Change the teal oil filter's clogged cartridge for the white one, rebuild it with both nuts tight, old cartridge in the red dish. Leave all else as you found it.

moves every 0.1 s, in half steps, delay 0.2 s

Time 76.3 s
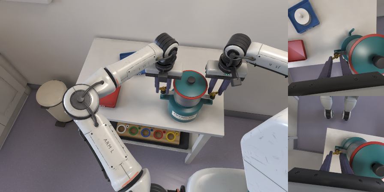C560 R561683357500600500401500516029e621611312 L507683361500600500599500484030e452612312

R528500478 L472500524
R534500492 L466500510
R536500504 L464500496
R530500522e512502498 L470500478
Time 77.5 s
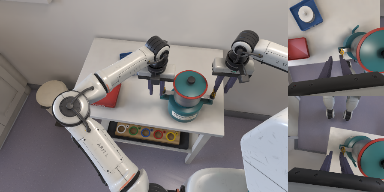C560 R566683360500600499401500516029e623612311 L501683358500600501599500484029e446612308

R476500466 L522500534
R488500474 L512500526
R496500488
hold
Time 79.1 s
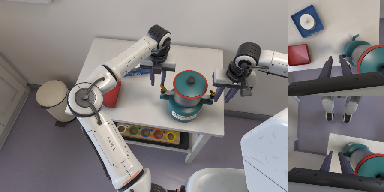C560 R566682348500600500401500516030e630609309 L502683369500600500599500484030e452614313

R499500546e474506508 L501500454
R484500536e466508510 L516500464
R472500524e462506508 L528500478
R466500510 L534500492
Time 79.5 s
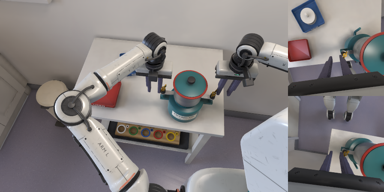C560 R569682357500600499401500516029e627611310 L499683361500600500599500484030e445614308

R464500496 L536500502
R470498476 L532500522e532490520
R478498466 L522498534
R486500474500500502500 L512498526
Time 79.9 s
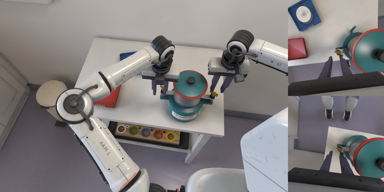C560 R563682360500600499401501516029e620612312 L505683358500600500599500484030e448613310

L506500508
hold
hold
R500500500
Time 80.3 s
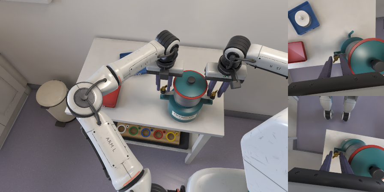C560 R559682355500600500401500516030e621611311 L508682363500600500599500484030e453612313

R500500500500500500470 L500500500500500500470
hold
hold
hold
hold
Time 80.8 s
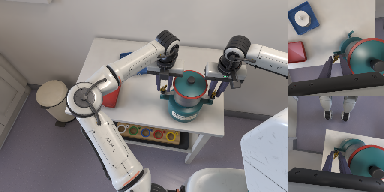C560 R559682355500600500401500516021e621611311 L509682363500600500599500484030e453612313

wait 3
R500498500 L500498500
R500494500 L500494500
R500492500
L500496500
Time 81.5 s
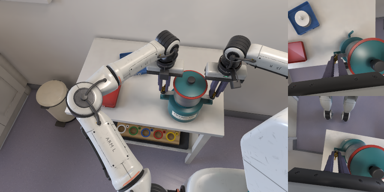C560 R559682355500600500401500516014e621611311 L508682363500600500599500484014e453611313

hold
hold
hold
R500494500 L500494500
R500486500 L500486500
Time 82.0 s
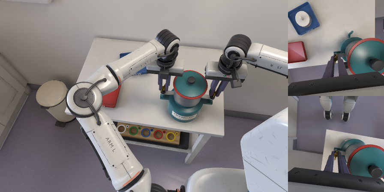C560 R559681355500600500401500516014e621610311 L508681363500600500599500484014e453611312

R504478498 L494478502
R514476496 L486476504500502500500
R536492494500498500500 L466490512500506500500
R552516497500496500500 L450514521500510500500
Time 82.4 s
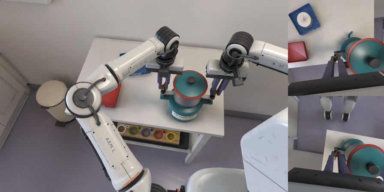C560 R560678354500600500401500516014e621609311 L508678363500600500599500483014e453610312

R546556513498494500500 L460554534500514500500
R532590530498494500500 L479588546500516500500
R520608542500496500500e498554520 L495606552500516500500
R513612546502496500500e488556520 L503610552502516500500
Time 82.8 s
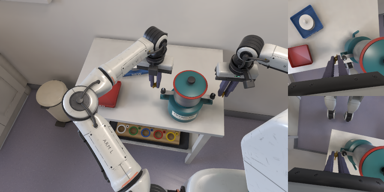C560 R569685356500600499401500512014e629611310 L499685369500600500597500475014e450614312

R512610544502494500500e482564520 L505610550502516500500
R510604540502494500500e484562514 L505604546502516500500
R508584528502496500500 L504586534502512500500
R504558516 L504564522502506500500
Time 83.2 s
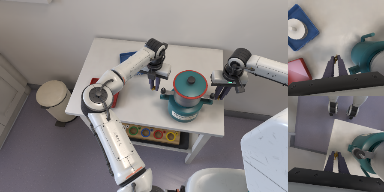C560 R573710365500600499400500509014e627625315 L500709380500600499593499463014e456625320

R500534506 L502538510502502500500
R500518502 L502520502
R500506500
L500502500
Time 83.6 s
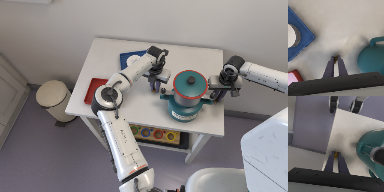C560 R573721368500600500400500507014e624633316 L500721384500600499591500459014e461633323

hold
hold
R500502500500500500510 L500502500500500500510
hold
hold
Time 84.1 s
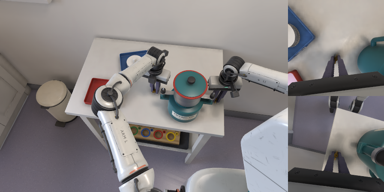C560 R573722368500600500400500507014e624634316 L500722384500600500591500459014e462633323

hold
R500498500 L500498500
R500486500 L500486500500502500500
R498470498500506500505 L502470498500504500506
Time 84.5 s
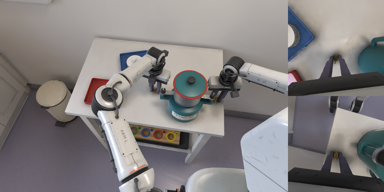C560 R574722368500600500400500507024e624634316 L500722384500600500591500459024e461634323

R498442490500522500500 L504444492500516500500
R500418482500540500500 L504418486500528500500e488452486
R500402474500556500500 L506400480500540500500e486446482
R498396468498568500500 L508392476500548500500
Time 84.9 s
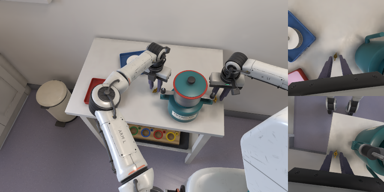C560 R573713367500600500402500519029e625630316 L501713383500600500587500451030e460630322

R498392468498572500500 L510390476500550500500
R496394468498574500500e504428474 L510392476500550500500
R490404468498574500500 L510396474498550500500
R478422472498572500500 L510410468498552500500
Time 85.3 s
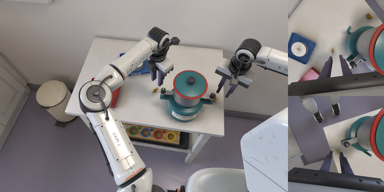C560 R573689360500600500424499565029e629615312 L503689378500600501564501424030e457619318

R454460479498570500500 L516452458500550500500
R436496489500564500500 L523496446500548500500
R446512495500544500500 L519520452498538500500
R468510498500524500500 L514524464498524500500
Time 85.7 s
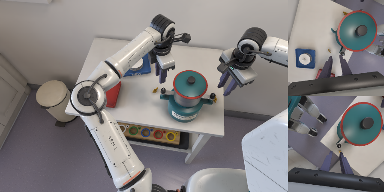C560 R565676355500600500468500595029e625604308 L506674370500600501531501405030e455613315

R488506500500510500500 L510518480
L504506494500502500500
R498502500500500502500
L500500500
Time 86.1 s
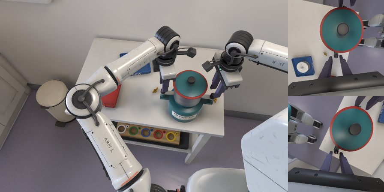C560 R559678355500600500484500599029e618604308 L509678363500600500515500401030e452614313

R500500500500500500500 L500502500
R500508500 L500510500
R500518502 L498518500
R500530502 L498530500
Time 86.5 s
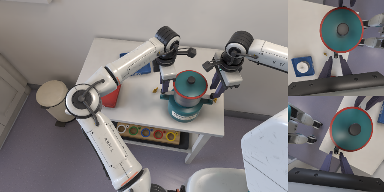C560 R559678355500600500485500599029e618604308 L509678363500600501515500401030e452614313

R500538502e500510504 L500538500498500500500
R500534500 L500534500
R500522500 L500524500
R500510500
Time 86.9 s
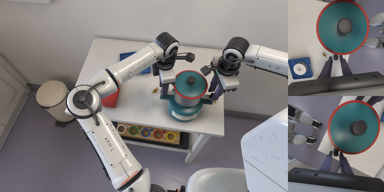C560 R559685355500600500485500599029e618606310 L508685363500600499515499401030e451617314

L500502500
hold
R500500500500500500470 L500500500500500500470
hold
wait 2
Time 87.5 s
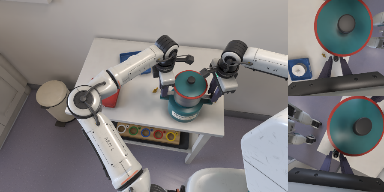C560 R559687355500600500484500599029e618607310 L508687363500600500515500401030e451618314

hold
hold
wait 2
R500492500 L500492500
R500482500 L500482500e504488498
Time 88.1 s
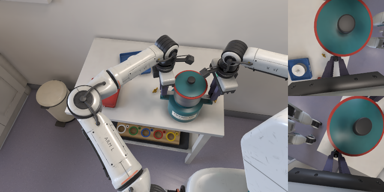C560 R559687355500600500484500599017e618607310 L508687363500600500515500401018e451618314

R500470500 L500470500e506480496
R502462500 L500462500
R502460496500498500500 L500462504
R504468488500490500500 L500468512
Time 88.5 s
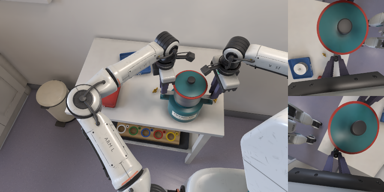C560 R559682355500600500484500599017e618606309 L508682363500600500515500401018e451616314

R514486464500468500500 L496486536
R525506444500446500500 L487508556
R525546444498428500500e552510497 L471548550
R519584452498416500500e540534510 L458584534
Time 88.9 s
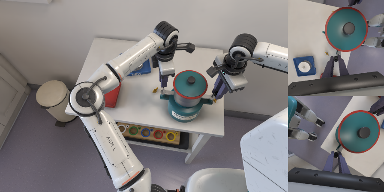C560 R561677349500600501468499595017e622603307 L507677368500600499515499401018e454614314

R512610464498410500500e528554520 L446606521
R508620474500410500500e518564524 L442612513
R508622478500414500500e510564522 L446612507
R508612480500422500500 L450608505
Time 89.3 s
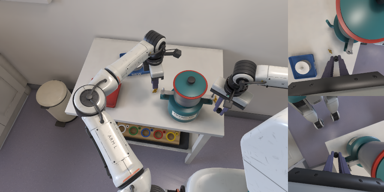C560 R565696340500600500417500556017e631609309 L498696375500600499515499401018e453622317

R506586486500446500500 L462588504
R502558494500472500500 L476566504
R502534498500488500500 L488540502
R500516500 L496522500
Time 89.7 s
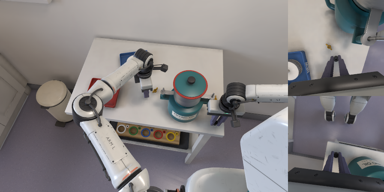C560 R566718336500600499401500510017e632622313 L488718377500600499515499401018e448632316

R500506500
L502502500
hold
hold
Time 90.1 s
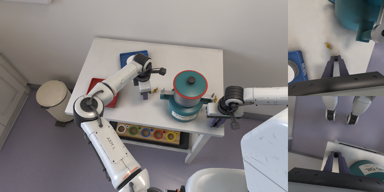C560 R566722336500600500400500507017e632625314 L487722377500600500515500401018e448634316

R500502498500500500512 L500502500500500500512
hold
hold
hold
hold
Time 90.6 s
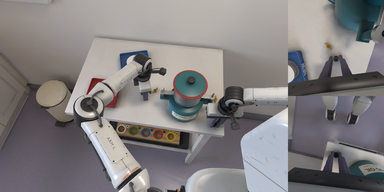C560 R566722336500600500400500507017e632625313 L487722377500600500515500401030e448635316

hold
R500496500 L500496500
R500486500 L500486500
R498470498504498500540 L502470498500500500514
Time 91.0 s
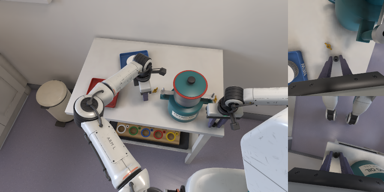C560 R566722336500600500400500507029e632625314 L487722377500600500515500401030e448635316

R488444492518492500540 L504440494500498500500
R476420484532486500540 L508412488500496500500e492460488
R462412480544482500540 L514398476500494500500e490448482
R448418483550478503540 L520396464500494500500
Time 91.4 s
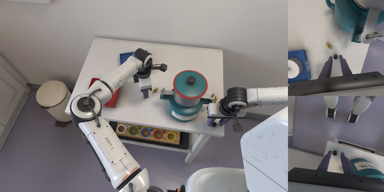C560 R565713335499600509400499503051e633620312 L488712376500600500516500401034e447632315

R430434499552476505540 L522398460498494500500
R418444515554476507540 L522404462498494500500
R430428531554476511522 L516430472498494500500
R450406543552476513500e492458474 L508458484
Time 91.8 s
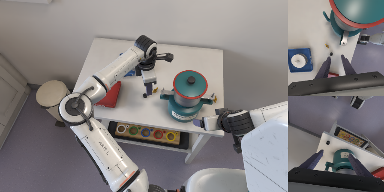C560 R552696333493589545401500486117e625604307 L492689368500600500521500402044e445621311

R463402550546478515500e512466476 L506482494
R469416548540480514500e520482486
R478452540526486508500 L500502500
R486486530512494504500
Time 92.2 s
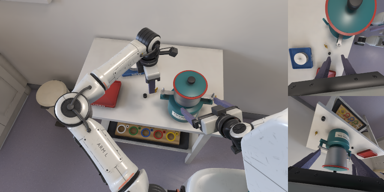C560 R541677343476565572405499469128e621595303 L494681365500600500523500403044e445617309

R492500516
hold
hold
hold
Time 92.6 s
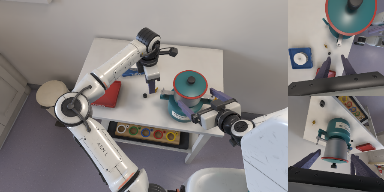C560 R538673348470558576407500464128e622595303 L494681365500600499523499403044e445617309

R498506508
R494514518
R488524530
R486530540502500500500
R484534544
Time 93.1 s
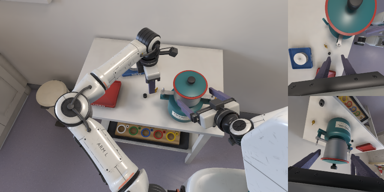C560 R537674350470558576407499464128e622597304 L494681365500600499523499403044e445617309

R484532544
R486524534
R492516520
R496506510
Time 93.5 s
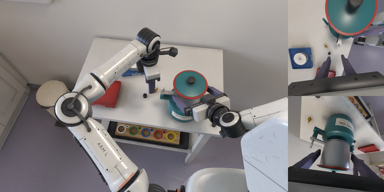C560 R534681359471557577407500464128e618603308 L494681365500600499523499403044e445617309

hold
R500500500
R500500500500500500460
R502500500500500500460
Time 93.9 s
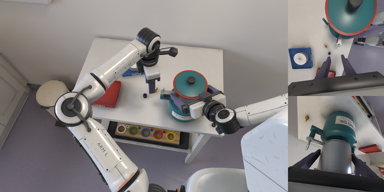C560 R533683362470557577407500464128e617605309 L494681365500600499523499403044e445617309

R500500500500500500460
R500500500
R500500500500500500460
R500500500500500500490
R500500500500500500490
R500500500500500500490
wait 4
R500492500
R500482500
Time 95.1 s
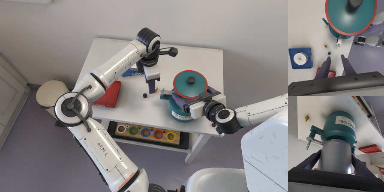C560 R533683362470557577407500464114e617605309 L494681365500600499523499403044e445617309

R500466500
R500456500
R500452500
R502454502 L502498500
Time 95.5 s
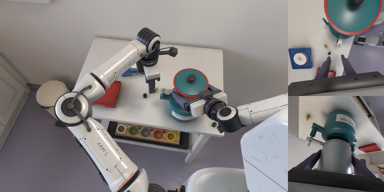C560 R533679362470558576407500464114e618603308 L494681365500600499523499403044e445617309

R516458506e520474480 L516492496
R538462514e538478478 L538484494
R570466527e568484477 L572476489
R598472539e590492473 L600476485
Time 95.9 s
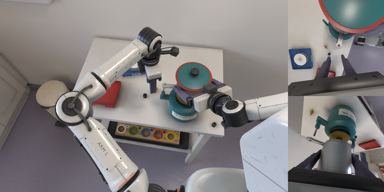C560 R535670363470557576407500464114e621598304 L497680365500600499523499403044e445617309

R612484545e598504471 L616490483502500502500
R614492545e594512467 L616506483
R612496545e586514463 L602518485
R606496543e572514463 L582524487500498498500
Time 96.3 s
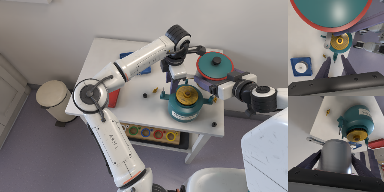C560 R557666371470557576407499464114e639596298 L519677361499600500523500403044e457612316

R584496535e552512471 L548520491
R556496523e530506480 L520508496
R526498508502502498500
R506496502 L500500500
